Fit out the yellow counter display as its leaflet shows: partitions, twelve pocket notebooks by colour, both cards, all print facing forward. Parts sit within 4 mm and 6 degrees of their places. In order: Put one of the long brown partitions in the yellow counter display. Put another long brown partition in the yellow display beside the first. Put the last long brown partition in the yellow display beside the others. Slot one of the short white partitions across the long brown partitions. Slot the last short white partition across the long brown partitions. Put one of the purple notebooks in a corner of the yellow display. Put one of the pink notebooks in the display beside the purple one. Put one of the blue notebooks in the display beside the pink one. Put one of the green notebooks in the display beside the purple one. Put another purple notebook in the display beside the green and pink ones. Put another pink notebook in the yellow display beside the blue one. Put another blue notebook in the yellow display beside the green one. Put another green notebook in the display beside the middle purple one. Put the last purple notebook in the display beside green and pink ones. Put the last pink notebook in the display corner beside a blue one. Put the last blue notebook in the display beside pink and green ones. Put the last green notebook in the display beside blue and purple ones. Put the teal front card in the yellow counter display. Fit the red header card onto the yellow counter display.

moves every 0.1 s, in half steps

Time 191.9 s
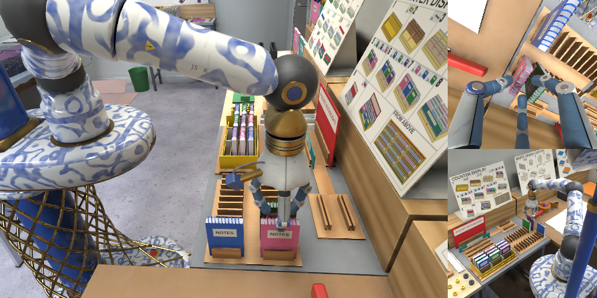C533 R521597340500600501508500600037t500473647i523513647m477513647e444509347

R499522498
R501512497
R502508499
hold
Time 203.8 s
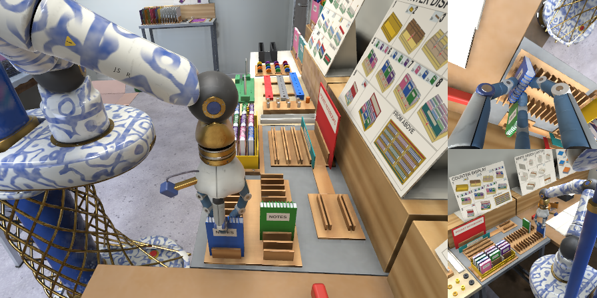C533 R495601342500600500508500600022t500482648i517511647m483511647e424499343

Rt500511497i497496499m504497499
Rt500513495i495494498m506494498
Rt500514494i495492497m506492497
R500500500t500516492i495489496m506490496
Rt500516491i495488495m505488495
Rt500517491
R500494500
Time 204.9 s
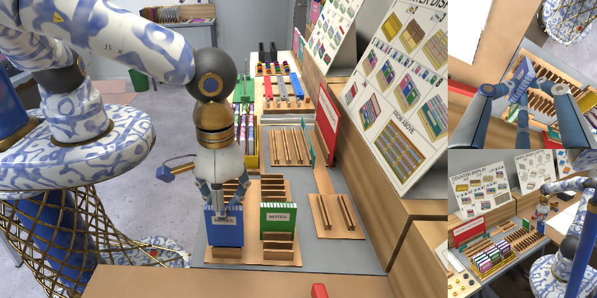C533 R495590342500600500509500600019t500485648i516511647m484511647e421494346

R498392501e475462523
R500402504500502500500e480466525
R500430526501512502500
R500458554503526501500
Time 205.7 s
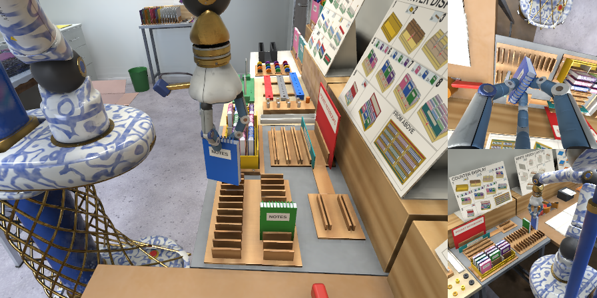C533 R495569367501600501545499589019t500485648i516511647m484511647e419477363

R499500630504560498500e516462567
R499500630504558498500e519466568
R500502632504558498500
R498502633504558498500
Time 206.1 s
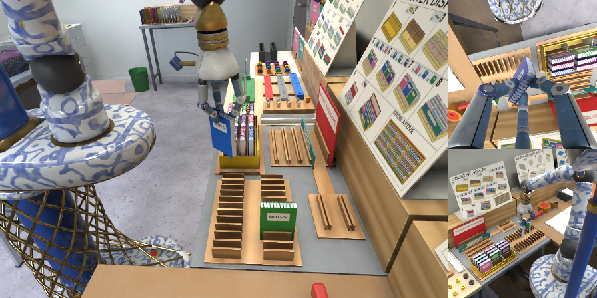C533 R495569391503600501574497567019t500485648i516511647m484511647e423469378

R499500630504558498500
R500500632504560498500
R500500632504560498500
R500500627503558497500e531500550
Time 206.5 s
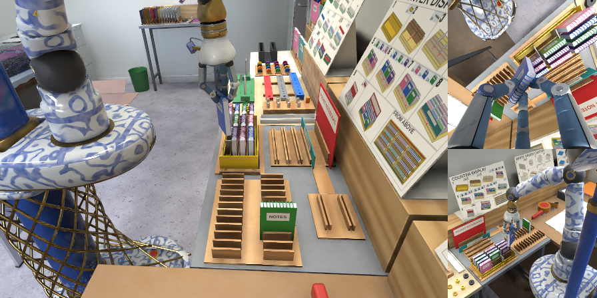C533 R496569421505600501597495525019t500485648i516511647m484511647e428465393

R500504621501554497500
R500514606501546497500
R505538576502528499500
R508560540502512499500
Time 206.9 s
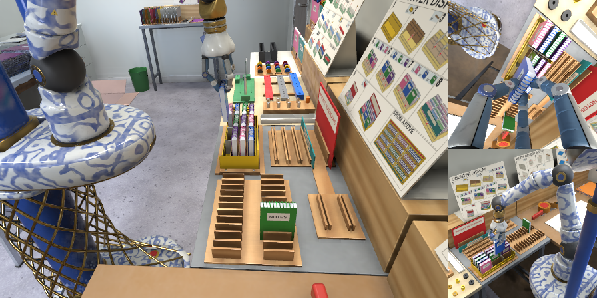C533 R496573443507600499600493493019t500485648i516511647m484511647e437468402

R507564517
R505552511
R502532506
R503516501
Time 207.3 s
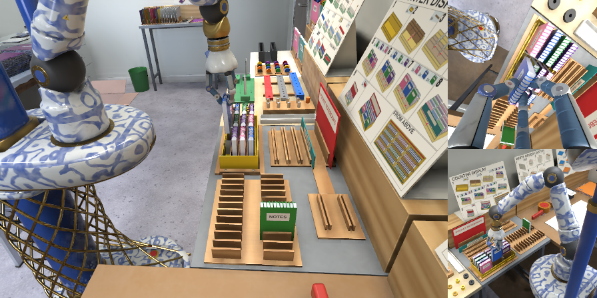C533 R497584446507600499599493491019t500485648i516511647m484511647e445472403

R500508500
hold
hold
hold
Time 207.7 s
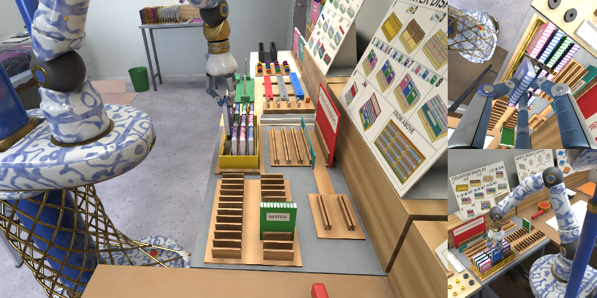C533 R497585446507600499599493491019t500485648i516511647m484511647e446473403

R497506499501500497500
R495516498500500496500
R495524498
R497530499
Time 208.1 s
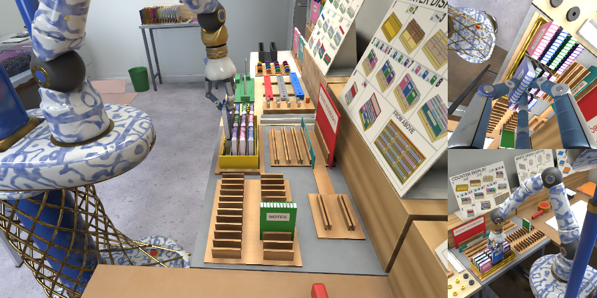C533 R497588446509600499599491491019t500485648i516511647m484511647e447473404

R500538500e526518500
R500544500e529522503
R500544500e528520506
R500538500
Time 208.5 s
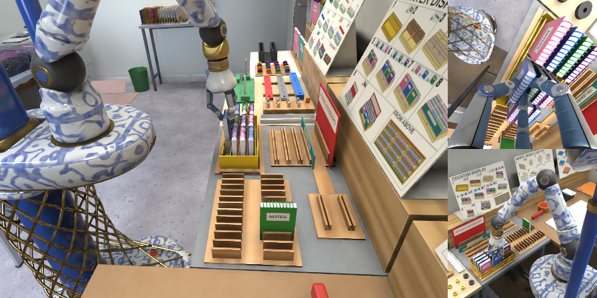C533 R497598446509600499599491491019t500485648i516511647m484511647e452477405

R500528500
R500520500
hold
hold
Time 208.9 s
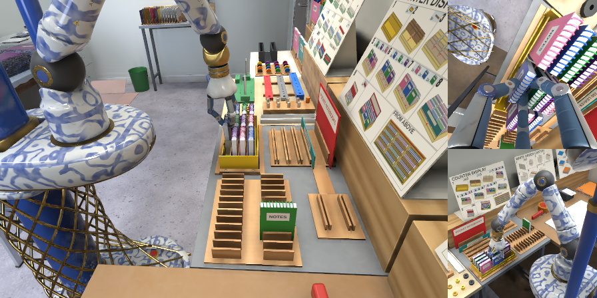C533 R497601446509600499599491491019t500486648i516511647m484511647e455479406

R500502500
Rt500502499i495493497m505493497
R500504500t500501500i499497499m501497499
Rt500501500i501500500m499500500
R500504500t500501499i502501500m498501500
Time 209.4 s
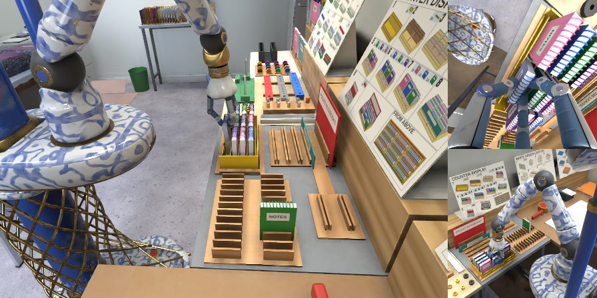C533 R497602446509600499599491491020t500483649i515511646m485511647e455479406

Rt500500499i503502500m497502500
R500496500t500498499i503501500m497501500
R502486499t500494499i506502500m494502500
R502464499t500489499i508503500m491503500
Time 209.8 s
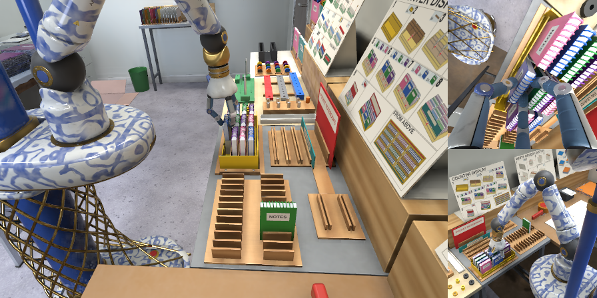C533 R497601446509600499599491491026t500482648i518513646m482513647e455479406

R502448495500496500500t500492499i506502500m493503500
R508450467498484501500i502500500m496501500
R518464434499470503500i499499500m500499500
R529482402502454504500t500501500m502498500e484506418
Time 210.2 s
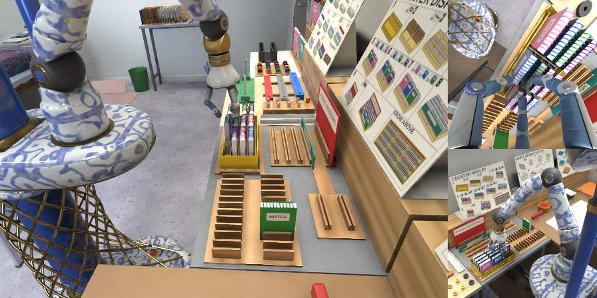C533 R499591439509600500600491503040t500473647i524514646m475515647e448475399

R534494382502444504500e489518403
R537498373499440503500e490528402
R536500371496438502500e489534405
R536502371496438502500e490538411
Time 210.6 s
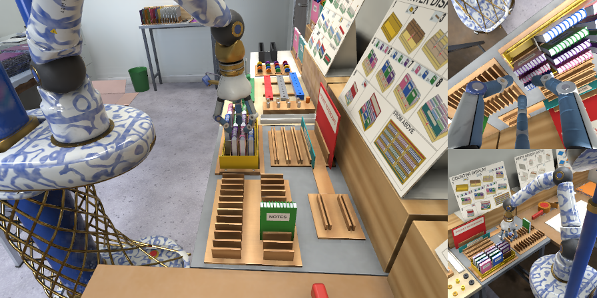C533 R506590413506600503590494543037t500474647i523514646m477513647e446480379

R536502371497436503500
R536500371497436503500
R537500373496438502500
R537502373496438500500
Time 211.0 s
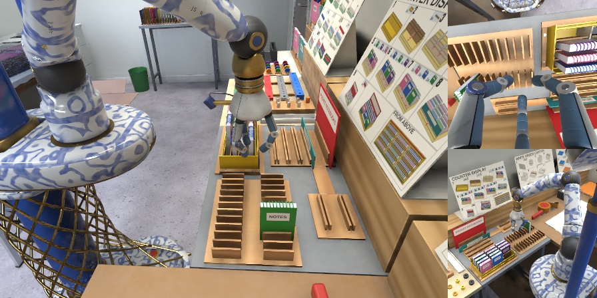C533 R513590386502600503561496579037t500474647i523514646m477513647e444490362

R537502373496438500500e496558443
R537502373496438500500e501560450
R535504380496442500500e506556461
R528514409496456500500e511546474
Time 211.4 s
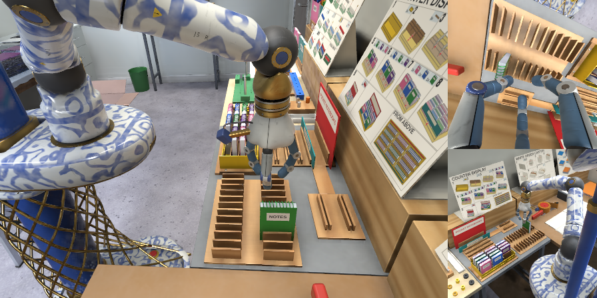C533 R520591359500600502522498598037t500474647i523514646m477513647e443502351

R517526446496472500500e511536485
R510534477496486500500
R505536491
R502530499
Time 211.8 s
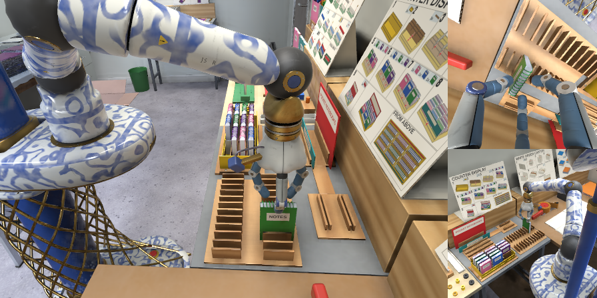C533 R522596351499600501509499600037t500474647i523514646m477513647e446509349

R500522500
R500512500499500498500
R500506500
R500502500
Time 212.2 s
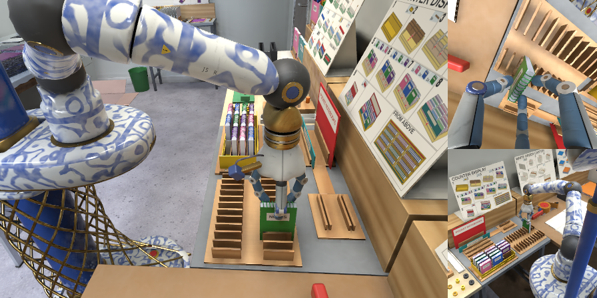C533 R522601351500600500509500600037t500474647i523514646m477513647e446510348

hold
R500500500
hold
Rt500506501i496497501m504498501
Rt500505502
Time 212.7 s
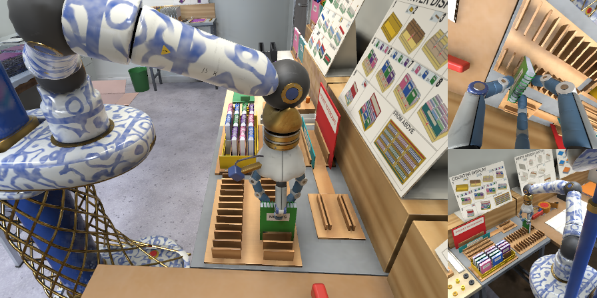C533 R522601351500600500509500600033t500477647i521512647m478512647e446510348

Rt500505501i496497500m505497500
Rt500508499i494497499m506497499
Rt500509498
Rt500509498
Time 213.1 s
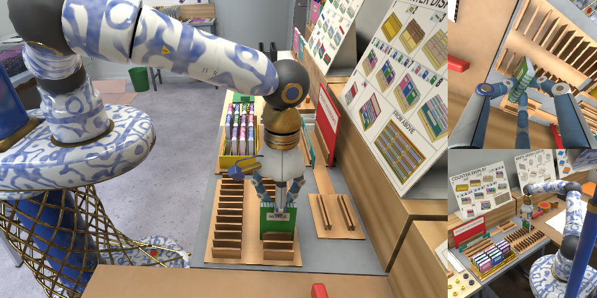C533 R522601351500600500509500600022t500483648i517511647m483511647e446510348

Rt500509498i496496499m505496499
Rt500509498i495494499m505494499
Rt500510497i496492498m504492498
Rt500512495i495490497m505490496
Rt500515493i495489496m505489496
Rt500517491i495489496m505489496
hold
R500496500
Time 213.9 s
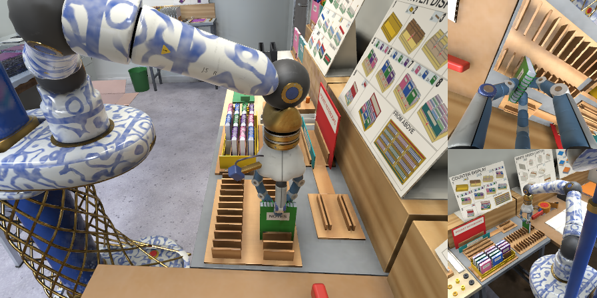C533 R522601351500600500509500600019t500485648i516510648m484511648e446510348

R500472500
R500440500
R500408500
R500388500e483458516
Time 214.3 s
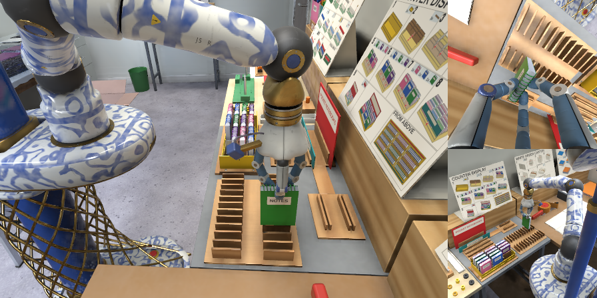C533 R522587351501600500509500600017t500485648i514510647m486510647e444504350

R500388500e485462515
R496402506501504502500e487466516
R486436534501522502500
R473468565503540501500
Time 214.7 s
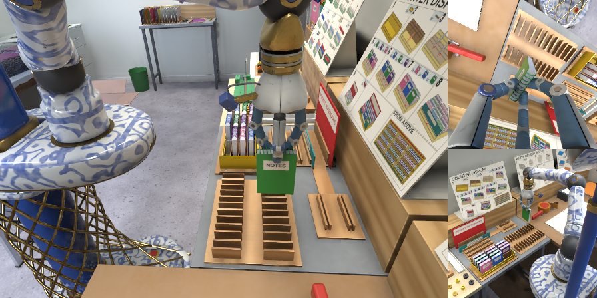C533 R521570354500600500515500599017t500485648i514510647m486510647e440496354

R461486594503558501500
R454496610504572500500
R450500620504578500500
R450500620504576498500e473440561
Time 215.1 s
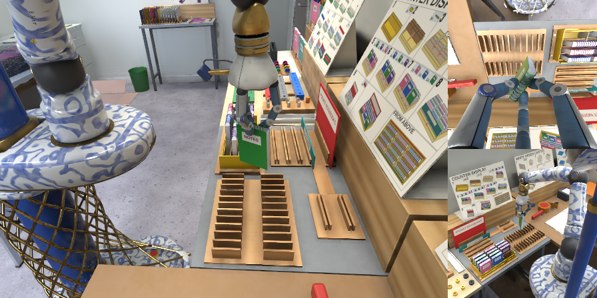C533 R511569379502600501565498576017t500485648i514510647m486510647e434482364

R450500620504576498500
R450502620504576498500
R450502620504576498500
R451502619504576498500
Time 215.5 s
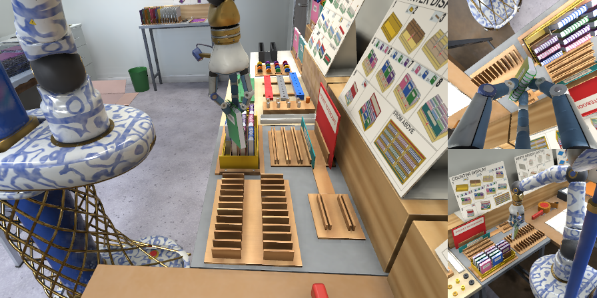C533 R502569401505600500592495538017t500485648i514510647m486510647e429470381

R452504615504574498500
R459512601503564497500
R477534572504542498500e516498528
R493558542502520499500e544518497
